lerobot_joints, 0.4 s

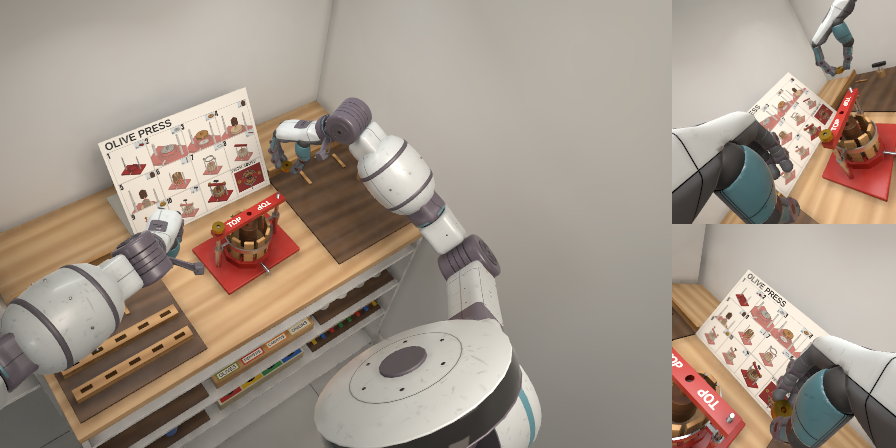R joints 49 46 -19 98 58 -80 4, 739 -359 243, 3 6 -100, 94 33 5, 19, tips 21 36 153, 34 76 155, 9 76 154. L joints 106 45 -102 118 53 -47 55, 654 15 259, 15 -10 -98, -81 56 -17, 35, tips 21 -30 154, 34 -85 155, 9 -86 154. Torso joints 558. Base. Camera -51 316 1430, 39 -45 -80, -60 -79 15
{"right_j1.pos": 49.1, "right_j2.pos": 46.1, "right_j3.pos": -18.5, "right_j4.pos": 98.5, "right_j5.pos": 57.9, "right_j6.pos": -80.4, "right_j7.pos": 3.6, "right_grip.pos": 16, "right_thumb_x.pos": 21.4, "right_thumb_y.pos": 36.3, "right_thumb_z.pos": 153.0, "right_index_x.pos": 34.2, "right_index_y.pos": 75.5, "right_index_z.pos": 154.9, "right_middle_x.pos": 9.2, "right_middle_y.pos": 75.8, "right_middle_z.pos": 154.3, "left_j1.pos": 106.0, "left_j2.pos": 44.9, "left_j3.pos": -102.4, "left_j4.pos": 117.9, "left_j5.pos": 53.0, "left_j6.pos": -47.4, "left_j7.pos": 55.3, "left_grip.pos": 30, "left_thumb_x.pos": 21.4, "left_thumb_y.pos": -30.1, "left_thumb_z.pos": 153.5, "left_index_x.pos": 33.6, "left_index_y.pos": -85.4, "left_index_z.pos": 155.0, "left_middle_x.pos": 9.1, "left_middle_y.pos": -86.2, "left_middle_z.pos": 154.3, "t1.pos": 558.3, "forward.pos": 0.0, "left.pos": 0.0, "turn_left.pos": 0.0}

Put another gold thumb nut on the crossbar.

{"right_j1.pos": 47.6, "right_j2.pos": 46.1, "right_j3.pos": -18.7, "right_j4.pos": 101.5, "right_j5.pos": 66.6, "right_j6.pos": -81.6, "right_j7.pos": -6.2, "right_grip.pos": 4, "right_thumb_x.pos": 22.6, "right_thumb_y.pos": 51.4, "right_thumb_z.pos": 148.5, "right_index_x.pos": 32.6, "right_index_y.pos": 67.1, "right_index_z.pos": 152.2, "right_middle_x.pos": 8.9, "right_middle_y.pos": 70.0, "right_middle_z.pos": 151.8, "left_j1.pos": 106.0, "left_j2.pos": 44.8, "left_j3.pos": -102.4, "left_j4.pos": 117.9, "left_j5.pos": 53.0, "left_j6.pos": -47.4, "left_j7.pos": 55.3, "left_grip.pos": 30, "left_thumb_x.pos": 21.4, "left_thumb_y.pos": -29.9, "left_thumb_z.pos": 153.6, "left_index_x.pos": 33.6, "left_index_y.pos": -85.5, "left_index_z.pos": 155.0, "left_middle_x.pos": 9.1, "left_middle_y.pos": -86.1, "left_middle_z.pos": 154.3, "t1.pos": 558.2, "forward.pos": 0.0, "left.pos": 0.2, "turn_left.pos": 0.0}
